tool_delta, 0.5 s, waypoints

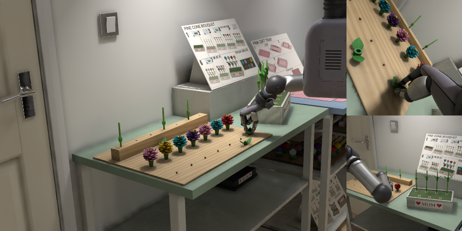R 259 528 1602, 1 100 -1, -92 1 40, 2, tips 12 26 104, 14 46 106, 6 36 58, -8 34 52. Base. Camera 1311, -1 27 96, 100 5 0

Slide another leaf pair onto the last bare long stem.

R493506469499499500498t500505499i501495498m500500500r500501498 B500500500
